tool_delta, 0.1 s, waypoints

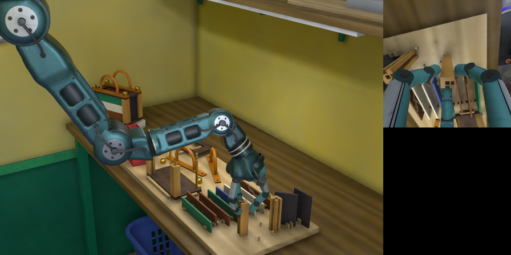R 132 704 1129, 0 100 0, -98 0 20, 29, tips 0 -21 153, 20 12 152, -20 12 152. Base. Camera 813, 0 39 92, 100 1 0

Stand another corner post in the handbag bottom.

R500500499500500500492t500505500i496498500m504498500
